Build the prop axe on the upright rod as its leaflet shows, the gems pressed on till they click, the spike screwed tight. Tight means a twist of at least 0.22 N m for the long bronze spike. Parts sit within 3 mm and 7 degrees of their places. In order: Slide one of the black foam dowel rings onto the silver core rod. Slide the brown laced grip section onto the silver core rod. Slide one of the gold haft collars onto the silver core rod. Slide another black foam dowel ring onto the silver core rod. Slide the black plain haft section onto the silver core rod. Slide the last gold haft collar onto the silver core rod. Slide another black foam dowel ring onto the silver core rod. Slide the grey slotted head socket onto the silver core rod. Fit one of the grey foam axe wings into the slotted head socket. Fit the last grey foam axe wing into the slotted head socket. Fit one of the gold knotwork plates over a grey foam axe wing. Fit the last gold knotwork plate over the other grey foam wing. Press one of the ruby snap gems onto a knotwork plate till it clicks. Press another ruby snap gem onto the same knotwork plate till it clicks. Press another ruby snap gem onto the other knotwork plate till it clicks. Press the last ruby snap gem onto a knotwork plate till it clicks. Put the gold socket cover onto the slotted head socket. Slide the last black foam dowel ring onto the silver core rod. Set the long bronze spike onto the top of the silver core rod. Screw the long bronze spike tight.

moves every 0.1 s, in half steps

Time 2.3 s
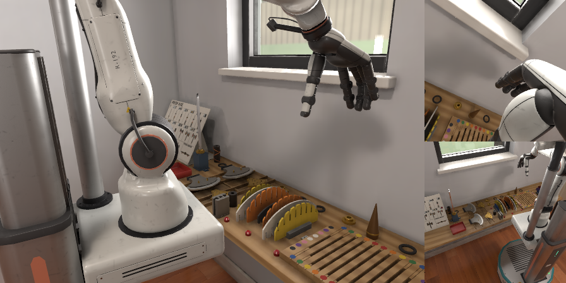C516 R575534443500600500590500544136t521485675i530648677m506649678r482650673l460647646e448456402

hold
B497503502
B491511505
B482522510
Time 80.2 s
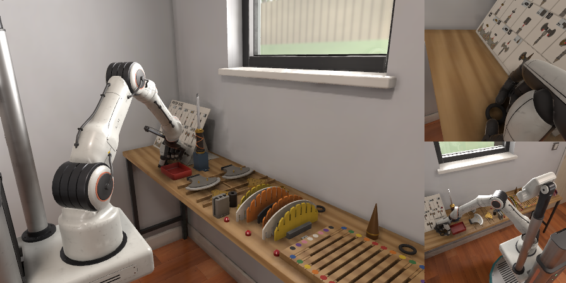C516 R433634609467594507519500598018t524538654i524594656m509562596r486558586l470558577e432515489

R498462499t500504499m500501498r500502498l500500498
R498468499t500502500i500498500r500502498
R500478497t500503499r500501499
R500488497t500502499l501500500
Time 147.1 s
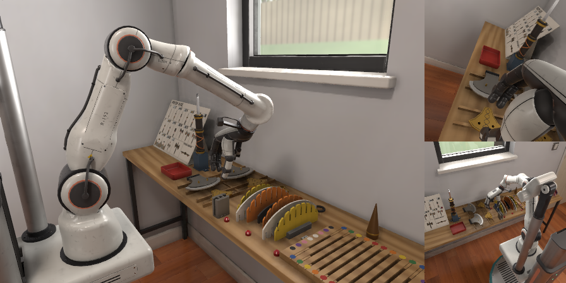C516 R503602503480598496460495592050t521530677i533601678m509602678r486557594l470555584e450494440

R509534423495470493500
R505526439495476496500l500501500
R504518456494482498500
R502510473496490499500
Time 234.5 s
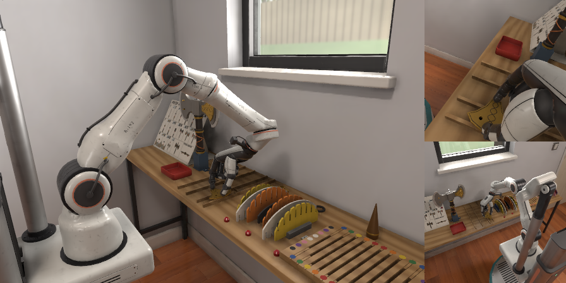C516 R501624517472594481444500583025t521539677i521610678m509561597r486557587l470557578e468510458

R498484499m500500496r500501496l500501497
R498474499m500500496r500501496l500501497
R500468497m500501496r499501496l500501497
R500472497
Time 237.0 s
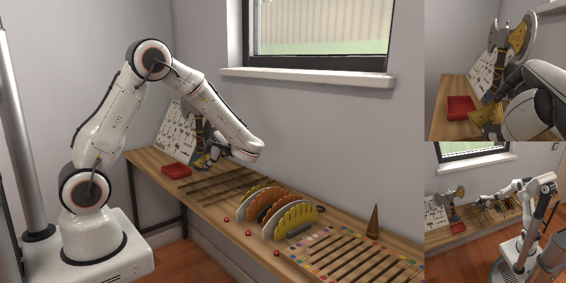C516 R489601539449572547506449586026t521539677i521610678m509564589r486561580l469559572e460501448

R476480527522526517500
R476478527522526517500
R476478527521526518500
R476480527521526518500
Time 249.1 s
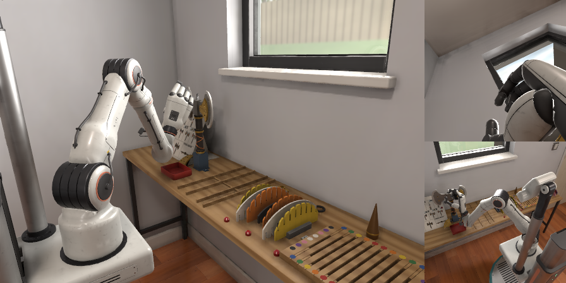C516 R460539591509460591535416459016t524539655i525591656m509562605r486557593l470556584e431512487

R511504469485480474500t501509497i501493498m500500497r500501497l500500498
R511506469487480473500t500502500i500499500m500500501r500499500l500499500
R509508468487480473500t500500501i499503501r500499501l500500501
R507512467487480473500
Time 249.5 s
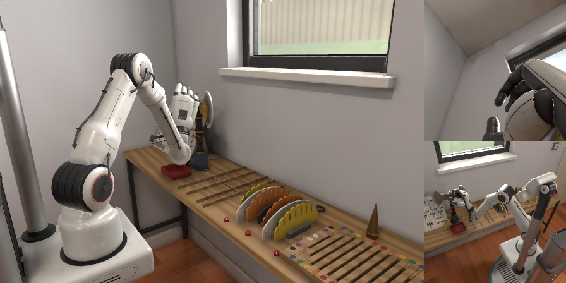C516 R461541585488470595522406474013t524542655i525590656m509562605r486557593l470555585e440509480

R507514464486480470500
R507518464486480470500
R507520464488480471500
R506522463489480470500
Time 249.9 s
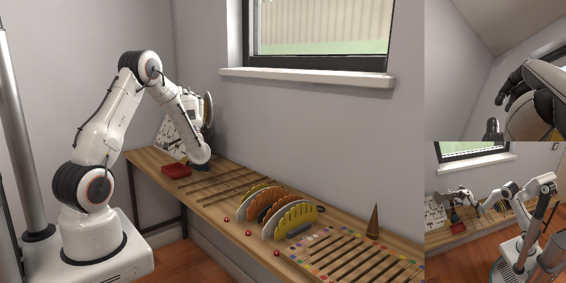C516 R461546579471483594506401484014t524542655i524591657m509562606r486557594l470556585e448507474

R507526461489480470500
R507530461488480471500
R507534461488482468500
R509536463488482468500
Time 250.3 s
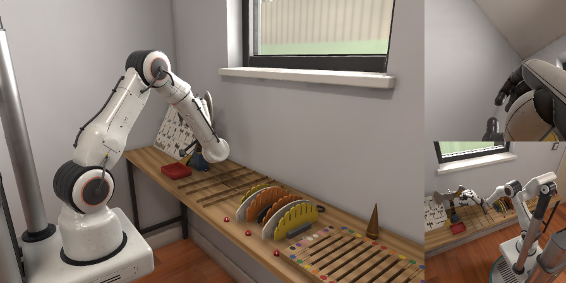C516 R461556570454502589482402493014t524542655i524591657m509562606r486557594l470556585e455507468

R511538462489482470500
R514542459488482468500
R515546458488482468500
R517548459488482468500
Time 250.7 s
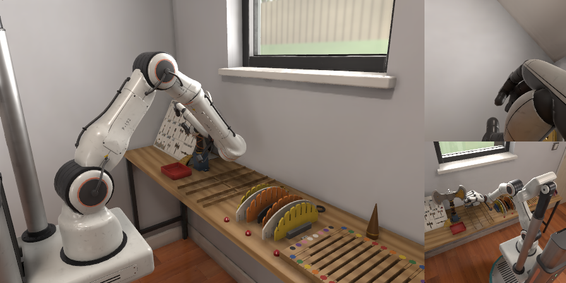C516 R464567561445521581460408497014t524542655i524591657m509562606r486557594l470556585e461508465

R520550459488482468500
R523548459488484468500
R528550455488484468500
R531552458486484470500
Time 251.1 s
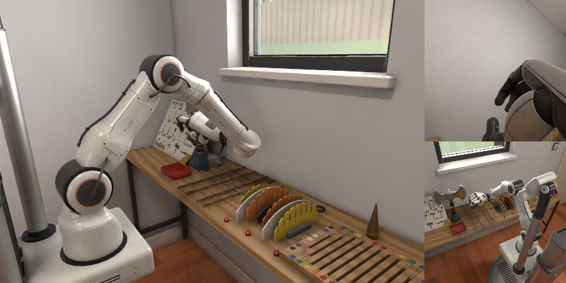C516 R469580551443541571441420498014t524542655i524591657m509562606r486557594l470556585e465510463

R537554458488482468500
R538552456486482467500
R544552456486484467500
R548550457489484467500
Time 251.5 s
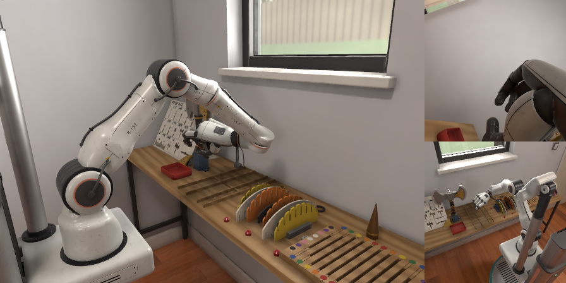C516 R478593541446560559424436496014t524542655i524591657m509562606r486557594l470556585e470514462

R554550456489484467500
R555548458488484468500
R559546459488484465500
R565544458488484465500
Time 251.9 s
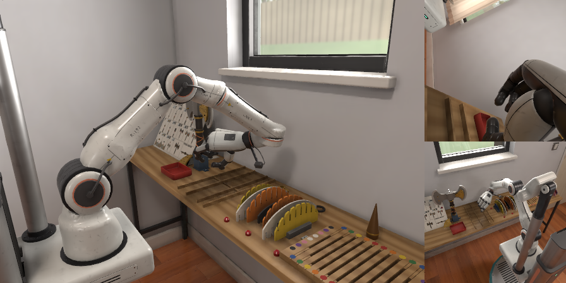C516 R490604532454574549413452490014t524542655i524591657m509562606r486557594l470556585e474517461

R570540462489484467500
R574540463489484467500
R577536466488484465500
R580532466488484465500
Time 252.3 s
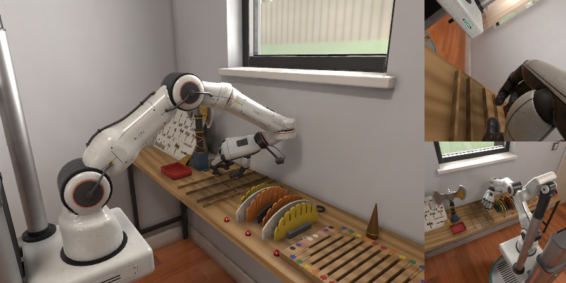C516 R510615522469588535405475480014t524542655i524591657m509562606r486557594l470556585e478523462

R581528470490484465500
R582524473492484467500
R572518478491486471500
R560514483493490475500
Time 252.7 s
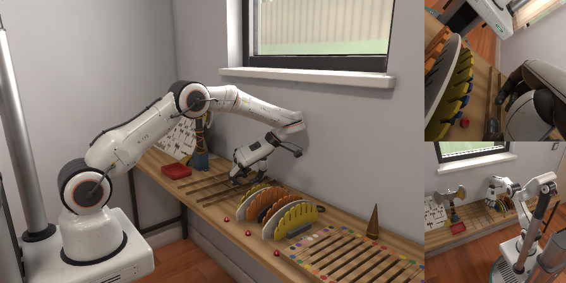C516 R527622516485595526405493470014t524542655i524591657m509562606r486557594l470556585e482528464

R540508490496494480500
R522502496498496487500
R508500499
hold
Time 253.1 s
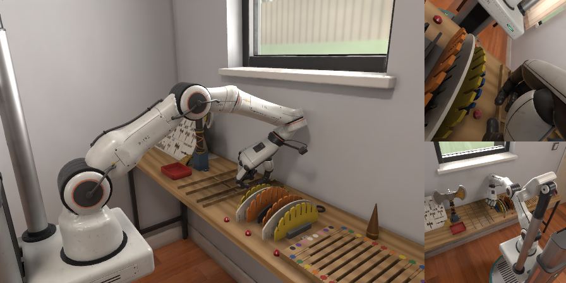C516 R533623515491597524405499467014t524542655i524591657m509562606r486557594l470556585e483530464

hold
hold
hold
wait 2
R497498500
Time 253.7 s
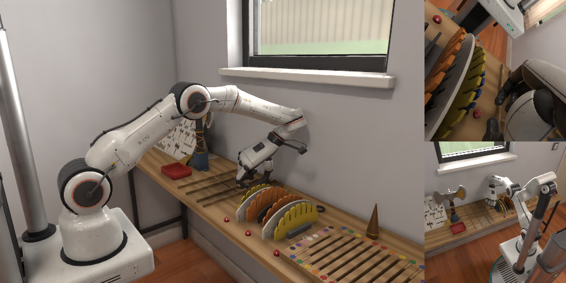C516 R533623515491597524405500468014t524542655i524591657m509562606r486557594l470556585e482530464

hold
hold
hold
R500506497
R501514496
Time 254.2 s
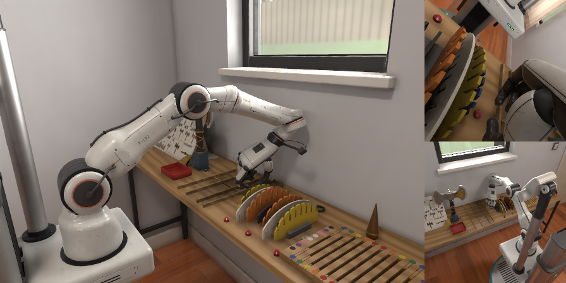C516 R533624515491597524405500468014t524542655i524591657m509562606r486557594l470556585e483530464

R501526493
R501532493
R500532494
R500526497
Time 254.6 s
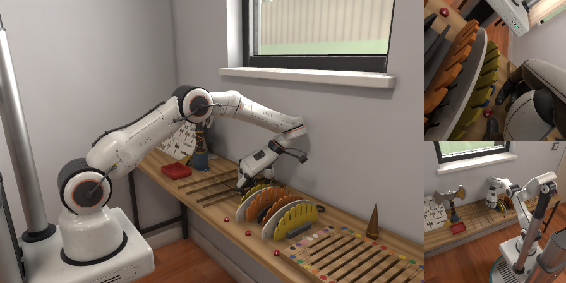C516 R533631514491597524405499468014t524542655i524591657m509562606r486557594l470556585e484532465

R498520499
R498514499
R498506499
hold
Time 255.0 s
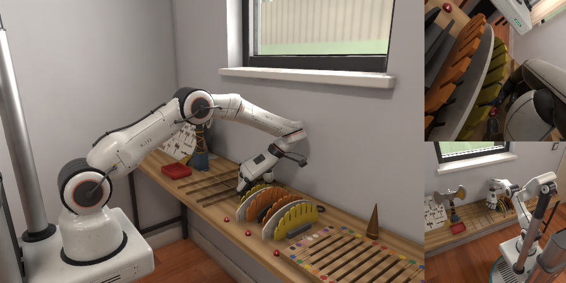C516 R533634514491597524405500468014t524542655i524591657m509562606r486557594l470556585e485534465

hold
Rt500506500i500495500
hold
Ri500495500
Ri501495500
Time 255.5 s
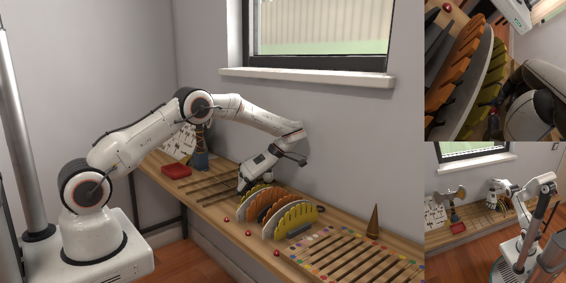C516 R533634514491597524405500468006t524547655i525587657m509562605r486557594l470556585e485534465

Rt500501500i500495500
Rt500502500i500495500
Rt500504500i500498500
Rt501502498i501496498m500500499r500501499l500500499
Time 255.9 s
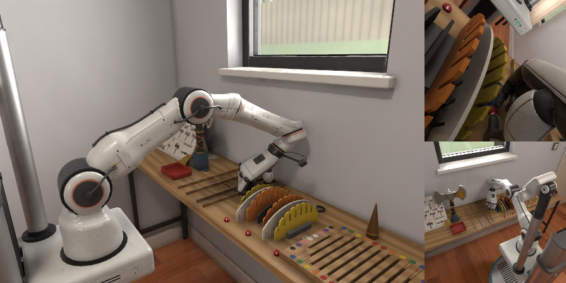C516 R533634514491597524405500468003t524549655i525584657m509562605r486557594l470556585e485533465

Rt501502498m500500497r500501497l500500497
Rt501503498i501495498m500500496r500501496l501500496
Rm500500496l501501497
Rm500500497r500500498l500501498
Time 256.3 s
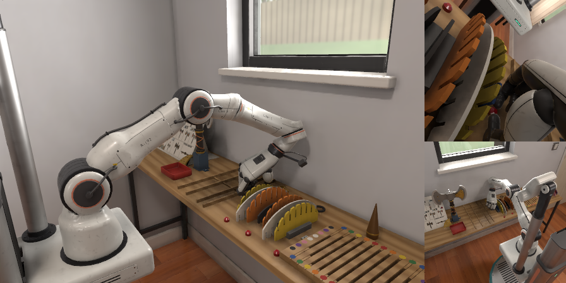C516 R533634514491597524405500468002t524548654i526582657m509562602r486558590l470556581e485533465

hold
Rm500500499r500500499l500500499
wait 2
R498496499
R498488499
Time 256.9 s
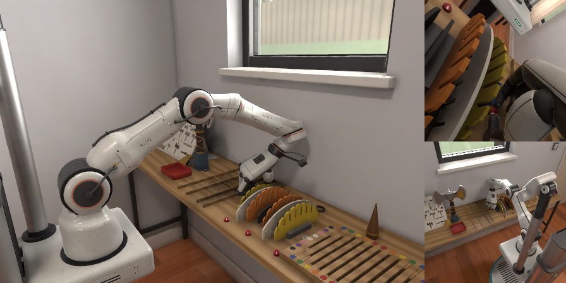C516 R533634514491597524405500468002t524549654i526582657m509562599r486558588l469556580e484533465

R498478499
R498466499t500504499i500496499m500500499r499501499
R498466499t500505498i500496498l501500499
R498474499t501506498i501495498m500501498r500501498l501501498
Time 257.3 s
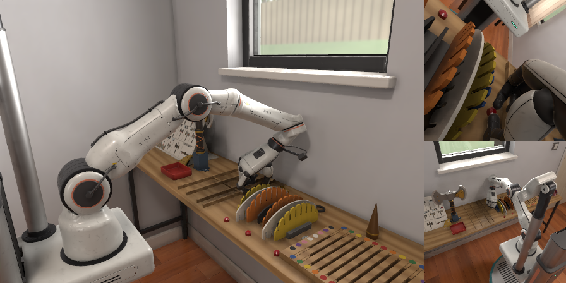C516 R533628514492597525405500468001t524549655i526581657m509562599r486558588l469556580e483531464

R498486499t501507497i501494497m500501498r500501498
Rm500500497r500501498l500501498
R498498499t501508497i501493497m500500498r500500498
hold
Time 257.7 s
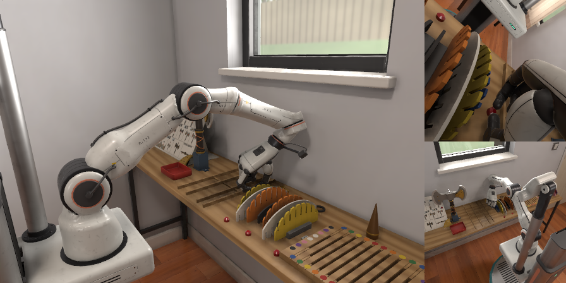C516 R533626514491597525405500468001t524549655i526581657m509562595r486559585l469558577e483530464

Rt501509496i502491496m500501498r500501498l501500498
R497498500501500498500
R493496502504502498500t501511496i502490495m500500497r499501497l500501498
R483492507508506497500
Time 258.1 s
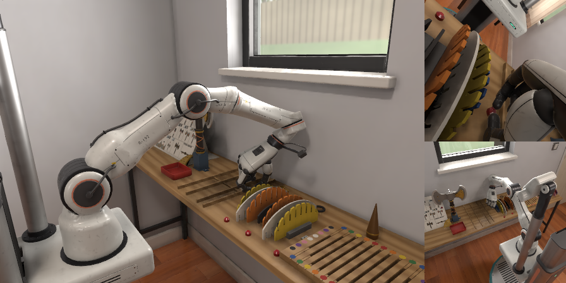C516 R532626514492596526405501468001t524550655i526582657m509563593r486560583l470558575e482529464

R474486512515508495500t501512495i502488494m500500498r500501498l500501498
R465480520521512494500
R455478525525516493500m500501498r500501498
R448476532528516489500
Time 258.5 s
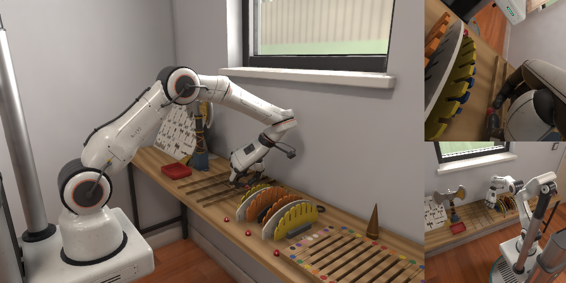C516 R525622520500592540403510478001t524550655i526582658m509563591r486561581l469559573e474516459

R446472535530516489500
R445470537532518491500
R443470538531518492500
R442470543531518492500
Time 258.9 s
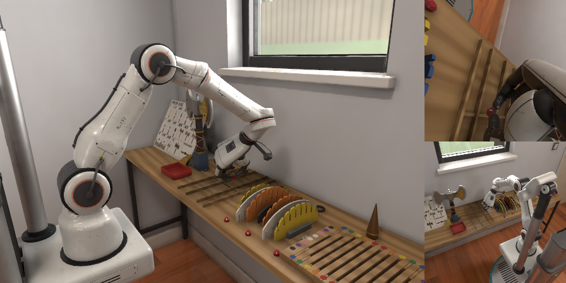C516 R514616529515580558402522495002t524550655i526582658m509564590r486561580l469559573e460502452

R442468545531518492500
R443466548531518492500
R443466551531518492500
R443464554532518491500
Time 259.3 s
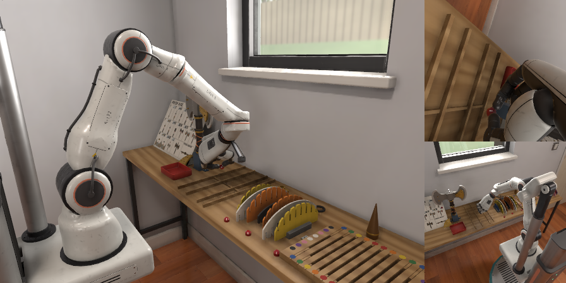C516 R503609541530564570405528515002t524550655i526582658m509564590r486561580l469559573e446494447

R442462555532518491500
R442460558532518491500
R443460559531518492500
R444460562531518492500
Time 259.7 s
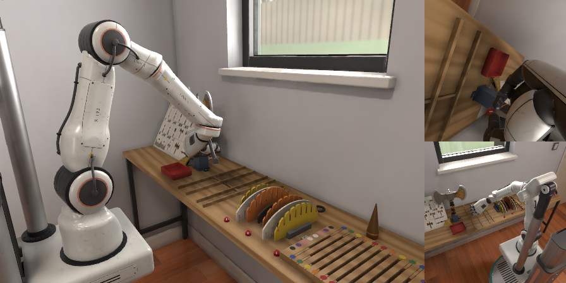C516 R493601553544547576411530533002t524550655i526582658m509564590r486561580l469559573e434489443

R445458564530518489500
R449458562529516491500
R452458559528514492500
R455460559529514491500
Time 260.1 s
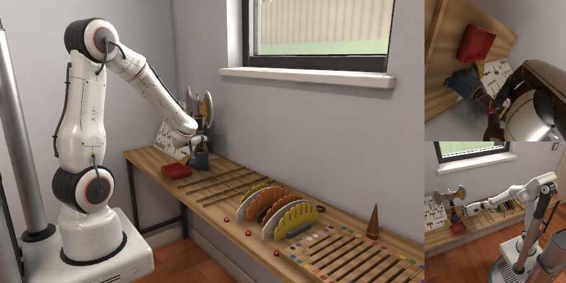C516 R482591569559526576420527553002t524550655i526582658m509564590r486561580l469559573e428488442

R457460558526516491500
R459460560526516491500
R458458561526514491500
R459458563526516491500
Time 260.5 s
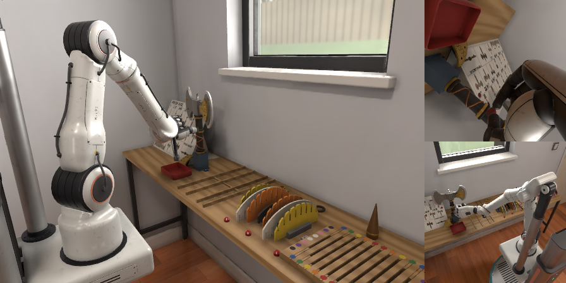C516 R473582582570509571429521567002t524550655i526582658m509564590r486561580l469559573e425489448

R459454565528518489500
R457450571529518488500
R456448576529520488500
R456446576529520488500
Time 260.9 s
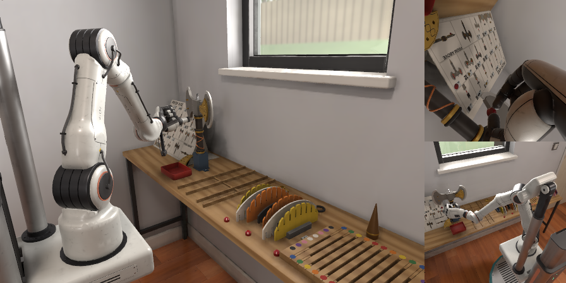C516 R466572595579493561440513579002t524550655i526582658m509564590r486561580l469559573e422493461

R461450569528518489500
R470456559525516490500
R482466548519512490500
R498480530511506494500
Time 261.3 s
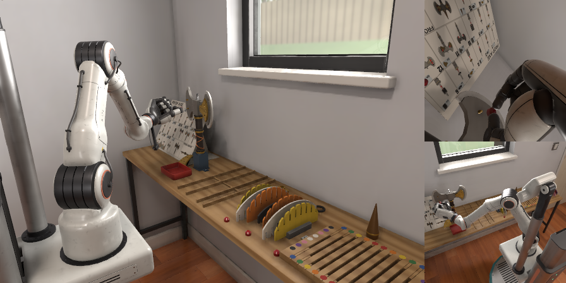C516 R459561610586476546453502588002t524550655i526582658m509564590r486561580l469559573e418500474

R510490516
R509494505
hold
hold
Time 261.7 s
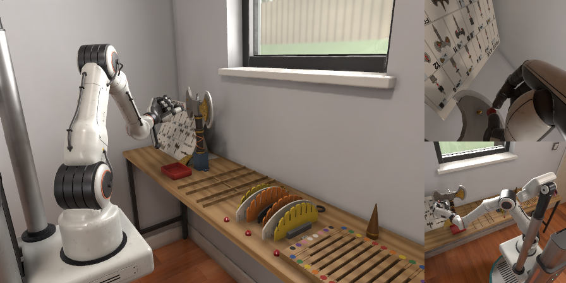C516 R461560612586474545454501589002t524550655i526582658m509564590r486561580l469559573e418502476

hold
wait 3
R501496496
hold
hold
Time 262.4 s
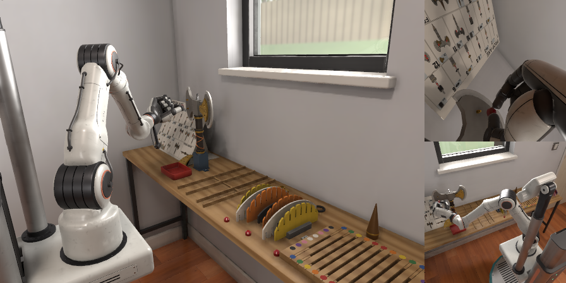C516 R461560612585474545453501588002t524550655i526582658m509564590r486561580l469559573e418502476

hold
R502504491499498502500t502512494i502488493m500500499l500500499
R504510480496496502500
R511518462490492502500
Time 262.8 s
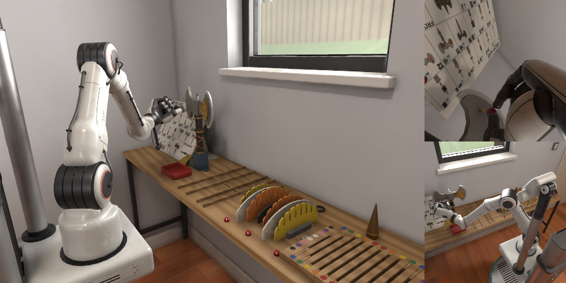C516 R461562609585476548451502587002t524550655i525582658m509564589r486561580l468559572e419501475

R516526448483488504500
R522534429478482504500
R525542416474480506500
R529546411472480508500
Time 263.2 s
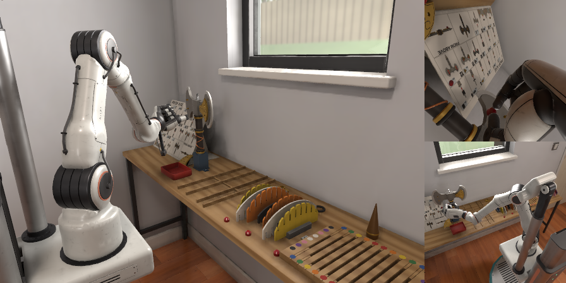C516 R465571594578488562440515578002t524550655i525582658m509564589r486561580l468559572e422493461

R530544413472478508500
R532542414472480508500
R531540418472482508500
R530538423474482506500
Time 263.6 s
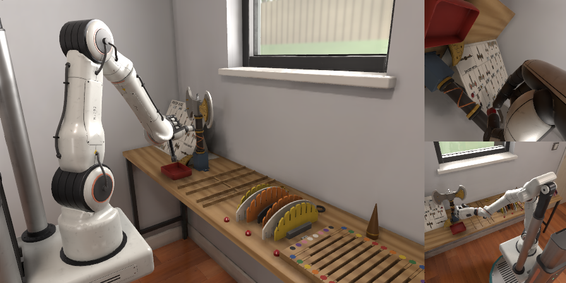C516 R471581577567506574427526563002t524550655i525582658m509564589r486561580l468559572e424489446

R527534429475482507500
R527532429475484507500
R529530430474484506500
R528530434475484505500
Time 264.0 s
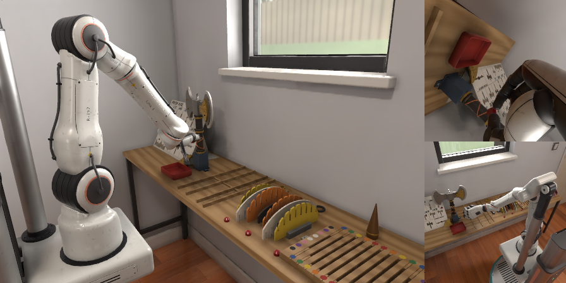C516 R475589562555522581418532547002t525550655i525582658m509564589r486561580l468559572e424487437

R531530434474484506500
R532532430471482506500
R532530430471480506500
R532530430469480508500
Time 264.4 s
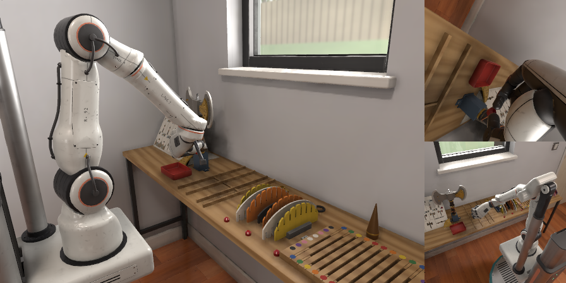C516 R481597547540540582410536526002t525550655i525582658m509564589r486561580l468559572e426487435

R530530431468482507500
R531532434468482507500
R530530438468480507500
R530528438468480507500
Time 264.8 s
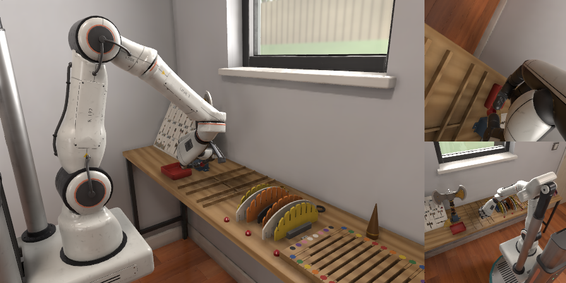C516 R486605532525560576406535503002t525550655i525582658m509564589r486561580l468559572e432488437

R527528441468482507500
R526528443469480505500
R524526444469480505500
R524526447468480507500
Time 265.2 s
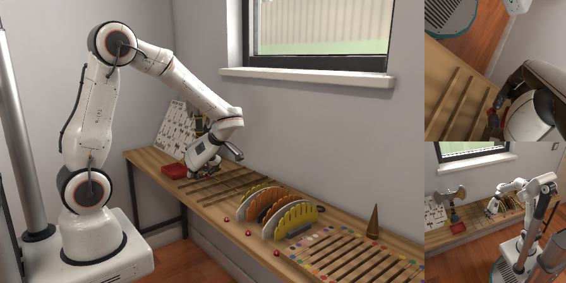C516 R490612518510576564406528482002t525550655i525582657m509564589r486561580l468559572e441491441

R524528447468480507500
R523528449469480505500
R522526450471480506500
R522528453471480506500
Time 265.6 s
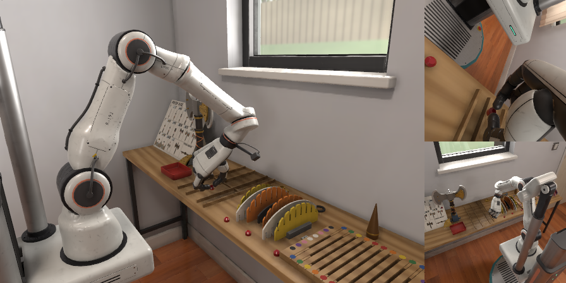C516 R494619506497588546409517462002t525550655i525582657m509564589r486561580l468559572e450496447

R521528455469480505500
R519528456469478505500
R516532461472480505500
R513538466478484504500
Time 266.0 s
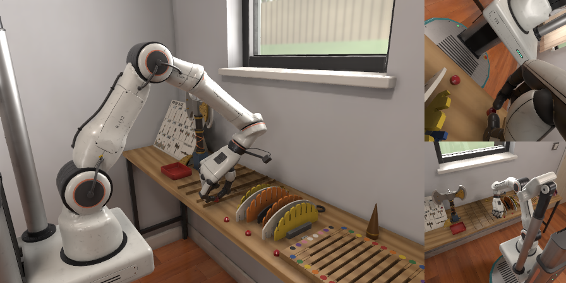C516 R498626496486596526416503446002t525550655i525582657m509564589r486561580l468559572e460502454

R507538480486492501500
R501534493
R498526499498498499500
R500518500
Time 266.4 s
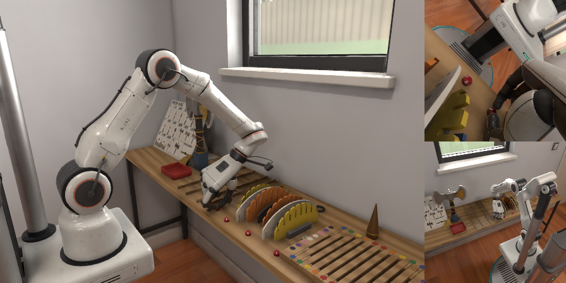C516 R498633494485596522417500444002t525550655i526582657m509564589r486561580l468559572e464507457

hold
R500506497
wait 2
Rt500507497i501493497
Rt500501500i500499500
Rt500499500i500501500
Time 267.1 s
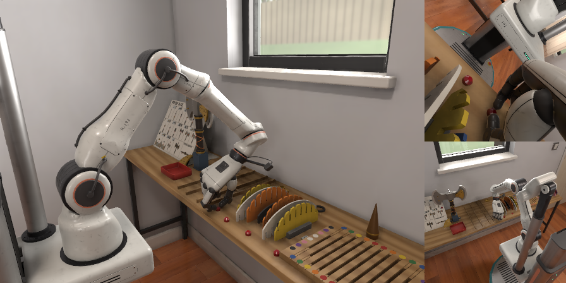C516 R498633494485597521417500444002t525549655i526581656m509564589r486561580l468559572e464507457

Rt500498500i500502500
Rt501497500i500503500
Rt501497500i500503500
Rt500492501i499509500m500499505r500498503l500499502
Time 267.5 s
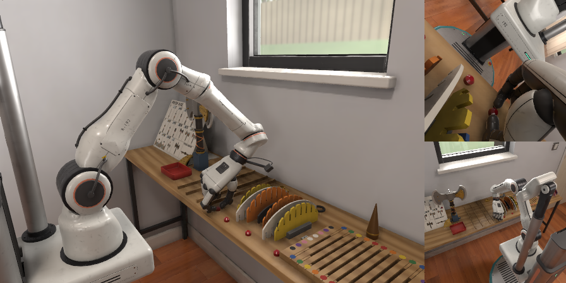C516 R498634494485597521417500444007t525546655i526584656m509564589r486561580l468559572e464507458

Rt500494500i499507501m500497510r500499505l501497508
Rt499495500m500497511r500496507l501498505
Rt499498499m500500509r500498508l502497505
Rt500501499m500501506r500499507l501498504
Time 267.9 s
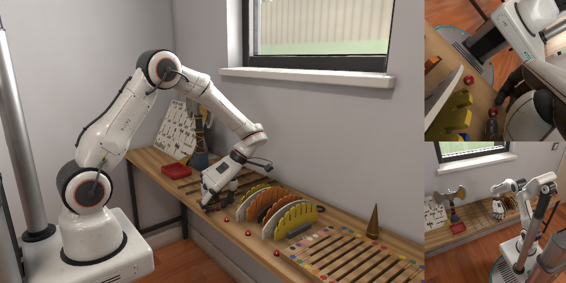C516 R498634494485597521417500444015t524540655i525591657m509561601r486557588l469556579e464507458

Rt500502500m500501504r500501505
R500494500t500502500r500500503l501500503
R499486502r500500502
R495472503l500501502
